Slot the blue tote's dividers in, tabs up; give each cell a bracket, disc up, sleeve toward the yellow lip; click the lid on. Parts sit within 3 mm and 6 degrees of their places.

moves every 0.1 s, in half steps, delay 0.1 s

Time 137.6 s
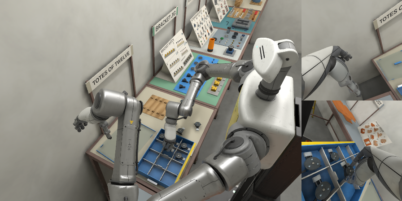C544 R518765426477597495498494400020t514525634i517575635m507547573r489545565e581699521 L444658377500600500591500459104t509510633i525388635m506387635r489387631e484657294

R503534499t499505499
R503532499t499505499
R502524501t499505499
R502516501t499505499
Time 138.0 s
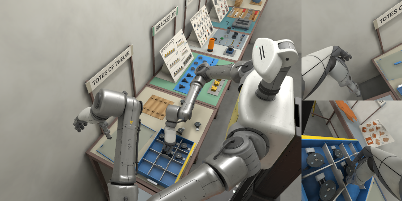C544 R518771426477597494498494400020t514525634i517575635m507547573r489545565e581702519 L444658377500600500591500459104t509510633i525388635m506387635r489387631e484657294

R502510501t499505499
R503506499t499505499
Rt499502500i500498500
Rt500499500i500499500
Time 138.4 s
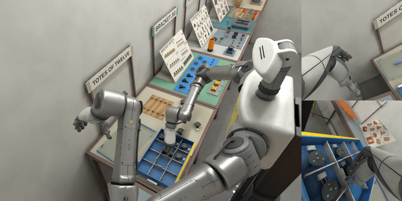C544 R518773426477597494498494400020t514525634i517576636m507547573r489545565e581703519 L444658377500600500591500459104t509510633i525388635m506387635r489387631e484657294

Ri500501500
hold
Rt500499500i500501500
Ri500501500
Rt500498500i500502500
Ri500503500m500500501r500500501
Rm500500504r500499504
Rm500500505r500499505
Rm500500504
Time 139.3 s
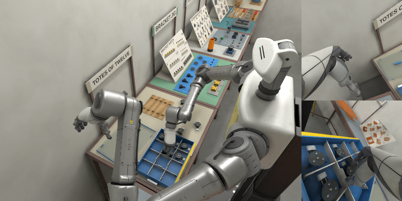C544 R518773426477597495498494400025t514522634i516580636m507547576r489544567e582703519 L444658377500600500591500459104t509510633i525388635m506387635r489387631e484657294

Rr500500502
hold
hold
R503478502
R504456505t500498500i500501500
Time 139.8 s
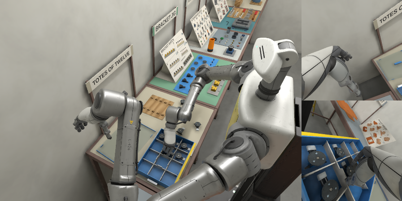C544 R518773426477597495498494400025t514522634i516580636m507547579r489544570e582702519 L444658377500600500591500459104t509510633i525388635m506387635r489387631e484657294

R510442522500504500500t500497500i500503500m500500501
R518444548499508497500r500500501
R530462583499512497500
R539484611499516497500
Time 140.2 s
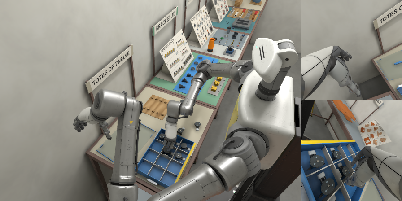C544 R520762433477597495494494400029t513519634i516583636m507547579r489544571e588694528 L444658377500600500591500459104t509510633i525388635m506387635r489387631e484657294

R543498623499516497500
R545500624500518496500m500500501
R541500622500518496500
R541500622500518496500
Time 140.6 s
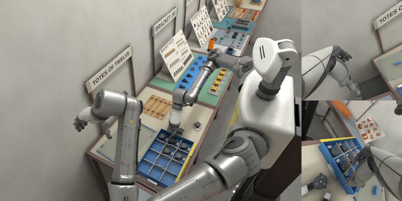C544 R529761459479598498482494402030t513519634i516583636m507547580r489544571e606679538 L444658377500600500591500459104t509510633i525388635m506387635r489387631e484657294

R541500622501518498500
R542500621501518498500
R542500621500516496500
R542498621500516496500
